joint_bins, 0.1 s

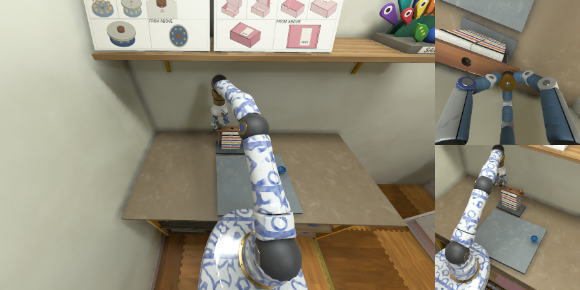R joints -5 58 26 41 -22 84 -60, 670 152 211, 1 0 -100, 15 99 0, 23, tips 0 -19 146, 17 10 146, -17 10 147. Torso joints 574. Base. Camera 19 153 776, 66 1 -75, 1 -100 0

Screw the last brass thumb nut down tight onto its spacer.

126 127 121 128 134 127 167 15 128 128 128 128 128 128 128 128 128 128 128 128 128
